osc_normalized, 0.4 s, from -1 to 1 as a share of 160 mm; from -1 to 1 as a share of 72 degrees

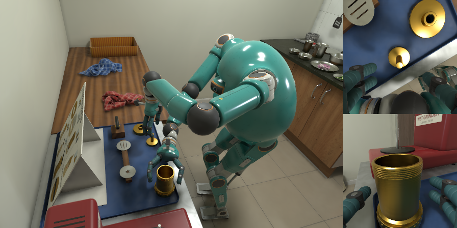R 416 426 57, 13 98 -16, 99 -13 1, 88, tips 0 -53 146, 12 53 147, -12 52 146. L 462 185 100, -4 -1 -100, -42 -91 2, 69, tips 0 44 145, 12 -43 146, -12 -43 146. Camera 463 943 737, -8 -80 -59, -100 5 7

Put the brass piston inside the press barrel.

[0.001, 0.002, 0.003, 0.000, 0.000, 0.000, -0.26, 0.000, 0.019, 0.000, 0.000, -0.029, 0.000, 0.000, -0.039, 0.000, -0.001, -0.004, -0.021, 0.000, 0.000, 0.000, 0.29, 0.000, -0.076, 0.000, 0.000, 0.076, 0.000, 0.000, 0.078, 0.000]
